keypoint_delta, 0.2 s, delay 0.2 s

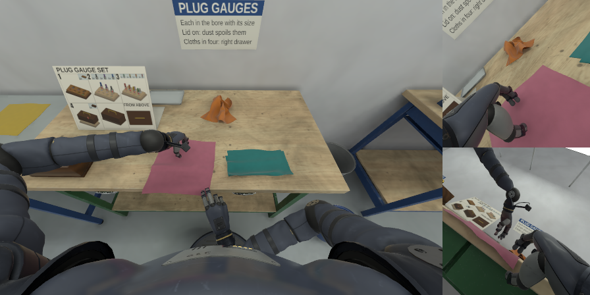R -56 597 179, -30 50 81, -18 -87 46, 47, tips 15 16 124, 24 78 125, 6 77 125, -10 41 66, -22 39 60. L -178 555 383, 0 100 1, -23 1 -97, 46, tips 15 -17 124, 24 -78 125, 6 -78 125, -10 -40 66, -22 -39 60. Base. Head 0 54. Camera 1494, 0 81 58, 100 0 0

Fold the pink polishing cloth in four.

R500500500500505499499497503t500500500i500500500m500500500r500500500l500500500 L476490450507506527510488534t500501500i500500500m500500500r500500500l501500499 B500500500
